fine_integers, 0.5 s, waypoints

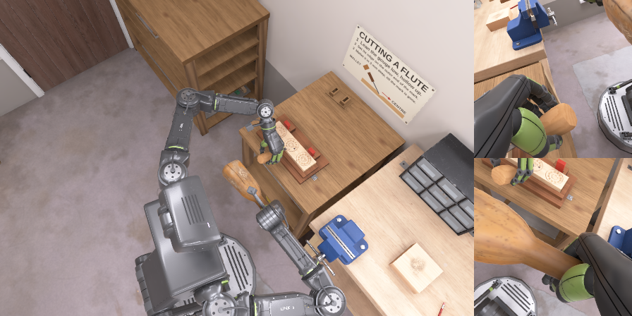R 301 40 1027, -36 13 -92, 91 27 -32, 0, tips 13 51 118, 20 39 121, 5 35 117, -11 44 118, -27 46 108. L 414 266 972, -33 -8 -94, -35 94 4, 32, tips 5 -20 123, 21 -66 125, 5 -67 125, -13 -66 123, -27 -63 109. Base. Camera 107 -254 2278, 14 39 -91, 93 -37 -2
30066,3983,102655,-16952,-21784,1707,0,1283,5056,11790,2007,3916,12058,522,3493,11705,-1084,4392,11819,-2704,4633,10835,41360,26614,97218,5050,-27476,294,3191,533,-1960,12349,2079,-6580,12526,457,-6721,12536,-1306,-6631,12266,-2699,-6333,10909,0,0,0

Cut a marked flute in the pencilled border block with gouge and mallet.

34553,4691,100518,-18640,-20745,1352,0,2093,8007,9946,1783,1977,10802,467,3469,11781,-1128,4346,11851,-2645,4632,10831,41442,26786,97167,5049,-27462,295,1543,1247,-5868,11037,1998,-4629,11766,421,-5678,12199,-1184,-5851,12021,-2710,-6413,10910,10,9,0
